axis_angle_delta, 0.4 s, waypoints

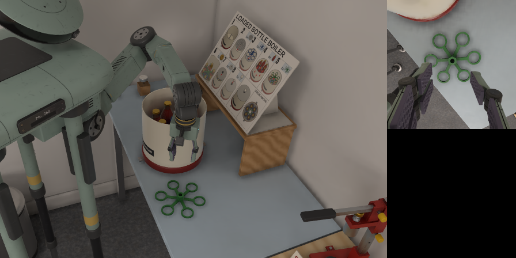R 389 -284 934, 4 3 -100, 42 -91 -1, 55. Base. Camera -390 -830 1810, 65 43 -63, 59 -81 6

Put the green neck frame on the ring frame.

position: -2.6 -1.6 -9.8; rotation: -0.31 0.36 0.88 5.6
base: 0.0 0.0 0.0
